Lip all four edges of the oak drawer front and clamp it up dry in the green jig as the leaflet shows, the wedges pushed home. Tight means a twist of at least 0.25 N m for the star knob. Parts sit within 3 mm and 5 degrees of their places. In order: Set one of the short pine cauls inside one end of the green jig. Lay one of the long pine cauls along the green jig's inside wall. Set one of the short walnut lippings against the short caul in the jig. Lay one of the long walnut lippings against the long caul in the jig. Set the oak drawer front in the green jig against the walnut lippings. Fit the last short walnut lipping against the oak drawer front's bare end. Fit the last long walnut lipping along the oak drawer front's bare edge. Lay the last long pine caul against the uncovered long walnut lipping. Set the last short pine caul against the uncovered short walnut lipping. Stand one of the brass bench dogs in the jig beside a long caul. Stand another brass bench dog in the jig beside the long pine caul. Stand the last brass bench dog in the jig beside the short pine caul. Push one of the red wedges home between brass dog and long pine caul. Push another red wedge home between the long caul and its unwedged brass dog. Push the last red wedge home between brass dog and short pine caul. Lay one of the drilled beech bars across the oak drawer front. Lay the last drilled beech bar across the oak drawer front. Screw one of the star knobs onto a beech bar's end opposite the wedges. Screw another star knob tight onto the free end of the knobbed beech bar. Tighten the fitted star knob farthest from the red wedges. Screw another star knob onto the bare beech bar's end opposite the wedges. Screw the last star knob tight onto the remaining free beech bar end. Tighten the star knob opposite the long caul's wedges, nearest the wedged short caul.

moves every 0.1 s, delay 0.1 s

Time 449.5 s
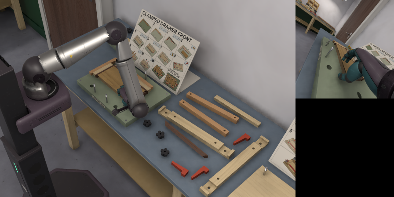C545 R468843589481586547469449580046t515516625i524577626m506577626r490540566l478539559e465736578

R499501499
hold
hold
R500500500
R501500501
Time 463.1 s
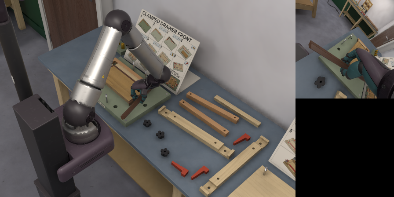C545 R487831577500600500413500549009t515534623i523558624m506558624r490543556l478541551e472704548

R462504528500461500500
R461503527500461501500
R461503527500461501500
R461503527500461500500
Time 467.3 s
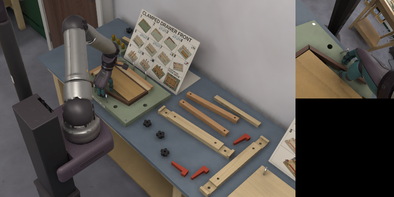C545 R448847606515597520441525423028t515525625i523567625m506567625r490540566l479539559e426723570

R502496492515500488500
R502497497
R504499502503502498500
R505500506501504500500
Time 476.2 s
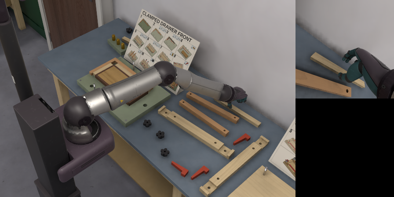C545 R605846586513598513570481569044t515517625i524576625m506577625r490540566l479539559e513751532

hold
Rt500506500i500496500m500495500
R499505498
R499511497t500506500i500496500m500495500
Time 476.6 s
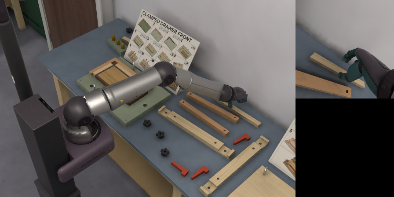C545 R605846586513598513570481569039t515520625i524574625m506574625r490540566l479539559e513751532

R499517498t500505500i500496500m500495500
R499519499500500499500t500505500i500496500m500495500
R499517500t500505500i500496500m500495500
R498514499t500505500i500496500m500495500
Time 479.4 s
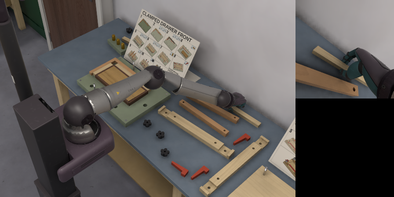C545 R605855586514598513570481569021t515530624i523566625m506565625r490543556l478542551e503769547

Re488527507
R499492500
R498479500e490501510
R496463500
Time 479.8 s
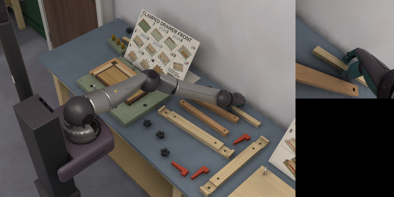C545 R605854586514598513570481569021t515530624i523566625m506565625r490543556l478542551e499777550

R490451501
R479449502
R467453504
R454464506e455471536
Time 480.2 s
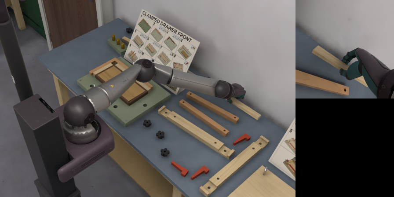C545 R601838586514598513570480569021t515530624i523566625m506565626r490543556l478542551e494768557

R443476508500501500500e447477536
R437486508e441484534
R433493508499501501500
R432497508499501501500
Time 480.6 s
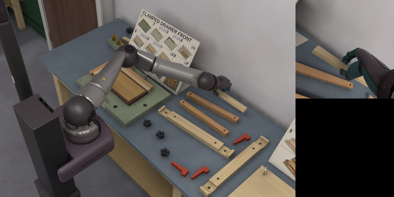C545 R582830589515598514571480568021t515530624i523566625m506565626r490543556l478542551e477759569

R432498509
R432499508e437489516
R432498508500501500500e435490512
R432499508e434493508
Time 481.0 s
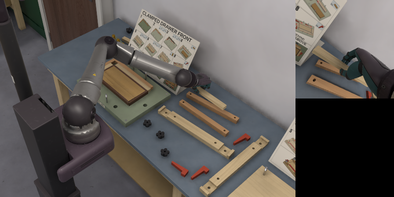C545 R559829593515598513571480567021t515530624i523566625m506565626r490543556l478542551e455754577

R433498508e436489503
R433498508499501501500e435490499
R433498508
R433498508
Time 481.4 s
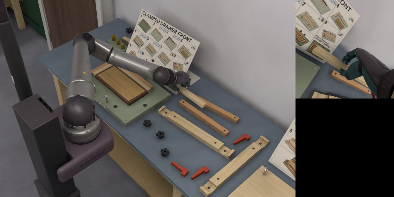C545 R535829596515598513572480566021t515530624i523566625m506565626r490543556l478542551e432751579

R433498508500501500500e436486484
R433497508e438485480
R433497507500501500500e438485475
R434496508e441482471
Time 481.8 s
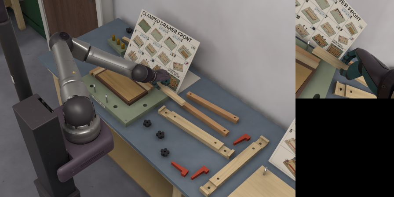C545 R512828599515598512573480566021t515530624i523566625m506565626r490543556l478542551e410747574

R434498508500501501500e444481467
R433498508500501501500
R433498508
R433497508500501500500
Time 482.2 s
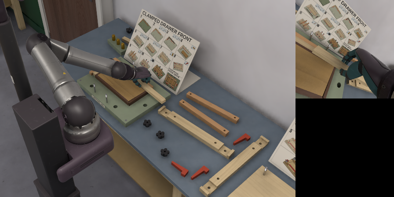C545 R489828602515598512574481565021t515530624i523566625m506565626r490543556l478542551e390740563

R433497508
R433497508500501500500
R433497508500501500500
R434498508
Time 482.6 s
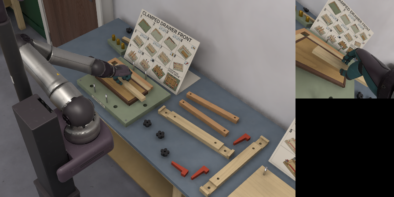C545 R466827606515598512575480564021t515530624i523566625m506565626r490543556l478542551e377731549

R435500508499501500500
R444506507
R459513505500501501500
R476515502
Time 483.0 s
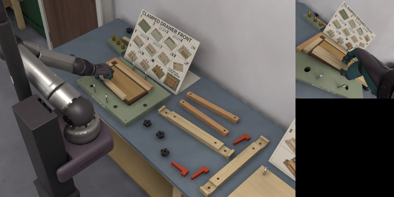C545 R444828609516598512575481563021t515530624i523566625m506565625r490543556l478542551e372722538

hold
R497504500
hold
hold
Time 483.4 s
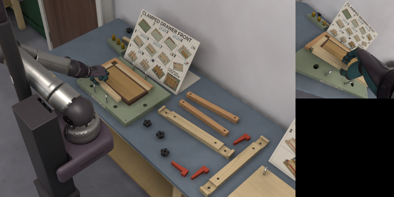C545 R440831609515598512576481562021t515530624i523566625m506565626r490543556l478542551e370725536

R501499499
hold
hold
R502499499
hold
R502499499
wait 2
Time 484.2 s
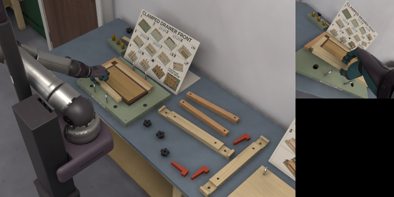C545 R440831609515598512576481562021t515530624i523566625m506565626r490543556l478542551e370725536

R501500499
R501508499499499500500
R501516498499497501500
R500524498498496503500
R500527498498495503500
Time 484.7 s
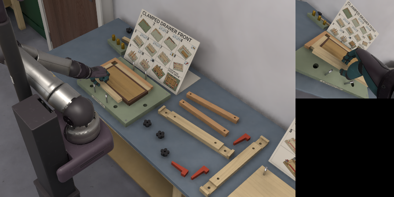C545 R440833609514598511575482563021t515530624i523566625m506565625r490543556l478542551e369727537

R500527498499496503500
R500524498499497502500
R500520499
R500516499e494521502
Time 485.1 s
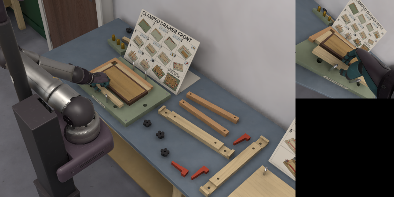C545 R440843609511599510572485567021t515530624i523566625m506565626r490543556l478542551e368736541

R501511499e495516501
Re497509500
hold
hold
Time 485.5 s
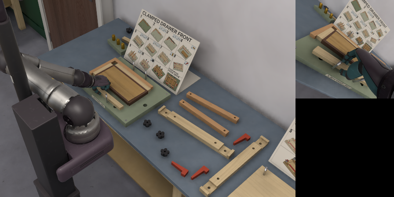C545 R440847609510599510572486568020t515530624i523566625m506565625r490543556l478542551e366741541

hold
hold
Re504495503
hold
Re505493504
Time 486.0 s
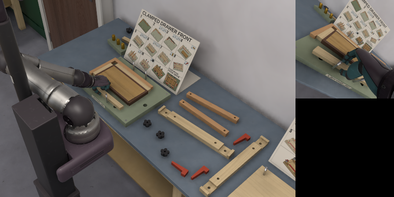C545 R440847609510599510572486568020t515530624i523566625m506565625r490543556l478542551e366741541

hold
Re504494504
hold
Re505494504
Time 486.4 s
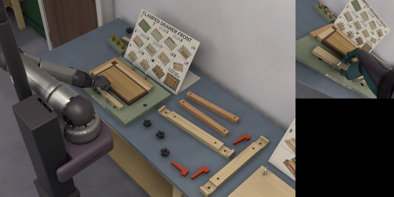C545 R440847609510599510572486568020t515530624i523566625m506565625r490543556l478542551e368739542

hold
Re505495504
hold
Re505494504
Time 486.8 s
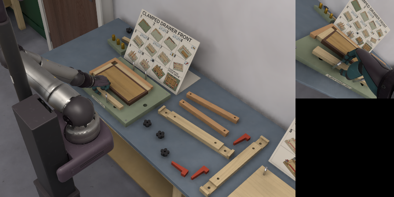C545 R440847609510599510572486568020t515530624i523566625m506565625r490543556l478542551e369737543

hold
Re507493505
Re507492505
Re510491507
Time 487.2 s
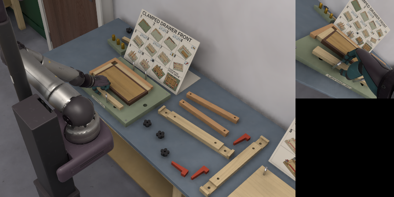C545 R440847609510599510572486568020t515530624i523566625m506565625r490543556l478542551e371735545

Re511490507
Re514487509
Re519484512
Re526480515
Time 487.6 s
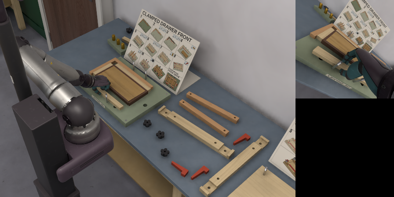C545 R440847609510599510572486568020t515530624i523566625m506565625r490543556l478542551e375731547

Re535476519
Rt501514496i500493498e544474521
Rt500507498i500496499m500496498e539479518
Rt500499500i500501500m500501500
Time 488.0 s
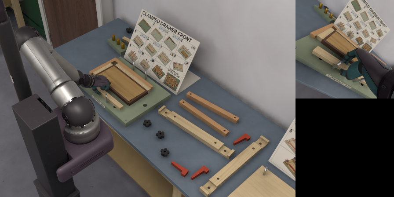C545 R440847609510599510572486568021t515530624i524565625m506565625r490543556l478542551e386723553

Rt500498500i499503500m500503500
Rt500497500i500505500m500505500
hold
Rt500497500i500501500m500502500r500499502l500499501
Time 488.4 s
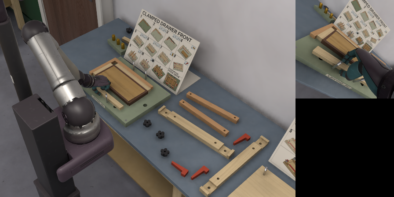C545 R440847609510599510572486568026t515527624i523568625m507568625r490543556l478542551e392720556

Rr500498504l500498503
Rr500497505l501498506
R502498496504500496500r500499506l500499504
R503497493509500490500l500500502
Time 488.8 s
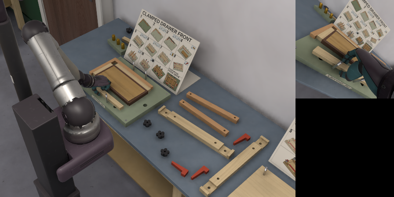C545 R440847609510599510572486568030t515525624i523569625m507570625r490541560l478540554e392720556

R504495489513500485500r500500504l500500502
R505495487515500483500r500500502
R507496491513500486500r500500502
R509498499508500491500r500500501l501500501
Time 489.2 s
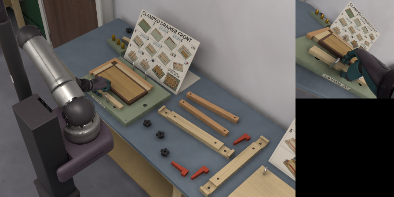C545 R442846607524594522569467565031t515524624i523569625m507570625r490540565l478540558e385725554

R512499506
R513499510
R513499511l500499501
R512499511
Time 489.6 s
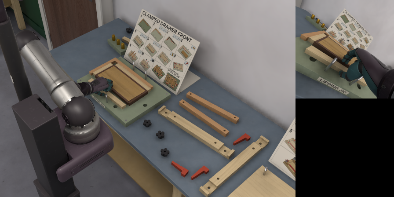C545 R446845608532591528566458562031t515524624i523569625m507570625r490540566l479540558e383730555

R509499508
hold
R501500499
R498500496
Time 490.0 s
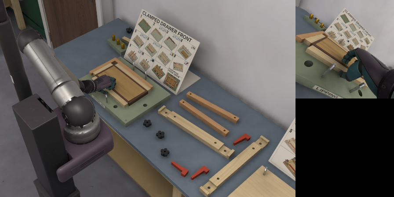C545 R449845611532591528566458562032t515523624i523569625m507570625r490540566l479539559e385731557

R497500496
hold
R499499498
hold
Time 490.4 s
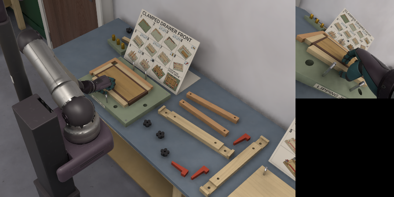C545 R448845610532591528566458562031t515524624i523569625m507570625r490540566l479539559e385731556

hold
hold
hold
R500500499
R499500499
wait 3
R500487498t500493500i500508500m500507500
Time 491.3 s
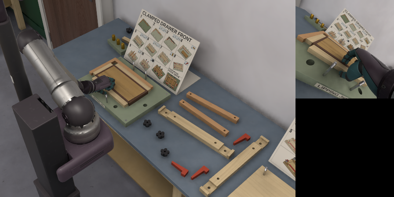C545 R448845610532591528566458562031t515524624i523569625m507570625r490540566l479539559e385731556

R501474496500499500500e500478488
R508465490501491499500t500494500e506471489
R517466484502483499500
R527475478502475498500
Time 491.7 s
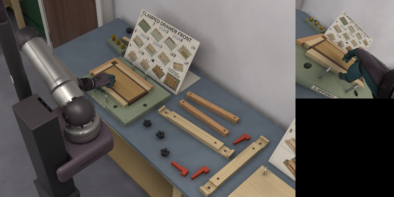C545 R448839609531590529564457564044t515518624i523577625m507577625r490540566l479539559e385725553

R531486475502470499500
R533494472502466499500
R534497470503463500500
R534498468503462501500e561545545
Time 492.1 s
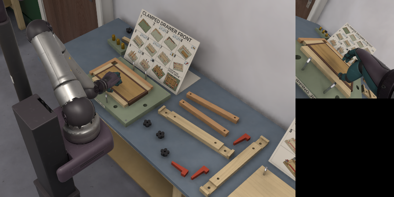C545 R458832602523589540539454580046t515517624i523577625m507577625r490540566l479539559e398722560

R535499468503462501500e566557541
R531505471502467502500e560560533
R524513477502474501500
R515515485502484501500
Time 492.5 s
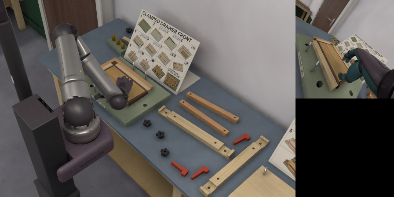C545 R469831593503587549502451587046t515517624i523577625m507577625r490540566l479539559e419738575

R507510492
hold
R501500498500499500500
hold
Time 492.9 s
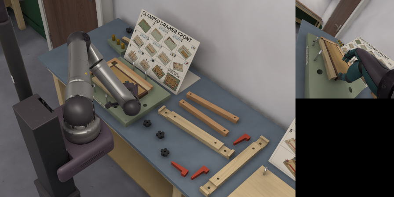C545 R472835589495586550490450586046t515517624i523577625m507577625r490540566l479539559e427749578

hold
R500501499
R500507498
R501513497
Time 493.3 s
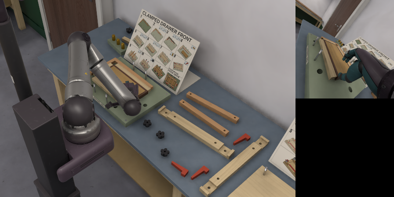C545 R473835589495587550490450586046t515517624i523577625m507577625r490540566l479539559e427749578

R501517497
R501517498500500501500
R500516499
R500513499
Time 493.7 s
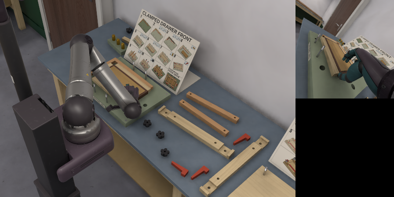C545 R473841589494587550490450586046t515517624i523577625m507577625r490540566l479539559e430753579

R499509498
hold
hold
R500499499
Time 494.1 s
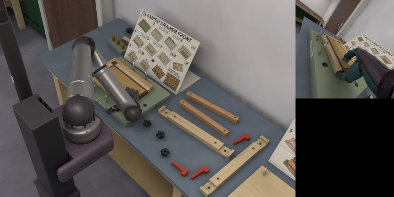C545 R473844588494587549490450586046t515517624i523577625m507577625r490540566l479539559e431756579

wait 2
R499499500
R498499501
R498499502
R498500502e494500500
R498500501
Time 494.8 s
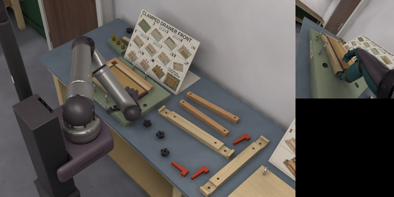C545 R472844589494587549490450586046t515517624i523577625m507577625r490540566l479539559e431755579

hold
hold
hold
hold
R502490496t500501500i500499500m500499500
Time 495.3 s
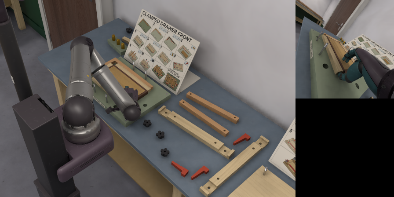C545 R472845590494587549490450586046t515517624i523577625m507577625r490540566l479539559e429756579

R505480497500501500500
R510474510499505499500
R513475526497509499500e482462493
R517479541495513500500e477459490
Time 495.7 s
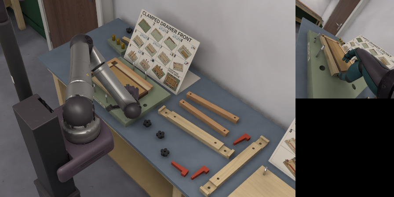C545 R474840590495587549492451587044t515517624i523577625m507576625r490540566l479539559e429751579

R519483549494515500500e477461488
R521486553494516500500e480466488
R521487553494517500500e482472489
R521488553494517500500e486476490
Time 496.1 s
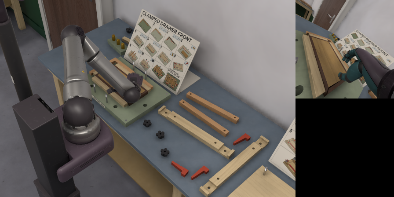C545 R480834606502590544506456590044t515517624i523576625m507576625r490540566l479539559e422738575

R520488551494516501500e491479491
R517490543495513501500e495487494
R513491532496510500500e497491496
R508494519498507500500
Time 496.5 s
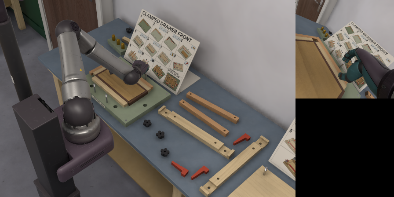C545 R487830623508593536523463590044t515517624i523576625m507576625r490540566l479539559e419730572

hold
hold
hold
hold
